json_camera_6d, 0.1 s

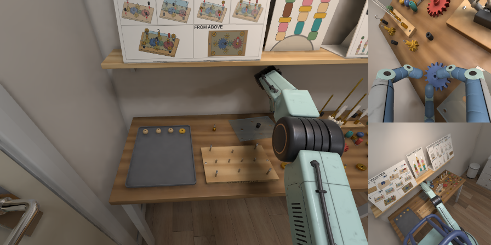R 486 -28 739, 65 59 48, -74 62 25, 30, tips 0 -23 133, 20 11 133, -20 11 133. Base. Head -3 42. Camera 518, 0 -74 -67
{"arm": {"position": [0.486, -0.028, 0.739], "rotation": [0.158, 0.520, -0.839, -0.744, 0.621, 0.245], "gripper": 0.030, "thumb": [0.000, -0.023, 0.133], "index": [0.020, 0.011, 0.133], "middle": [-0.020, 0.011, 0.133]}, "base": [0.000, 0.000, 0.000], "head": [-0.051, 0.733]}

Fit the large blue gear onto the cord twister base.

{"arm": {"position": [0.486, -0.026, 0.741], "rotation": [0.164, 0.524, -0.836, -0.765, 0.602, 0.228], "gripper": 0.030, "thumb": [0.000, -0.023, 0.133], "index": [0.020, 0.011, 0.133], "middle": [-0.020, 0.011, 0.133]}, "base": [0.000, 0.000, 0.000], "head": [-0.051, 0.733]}
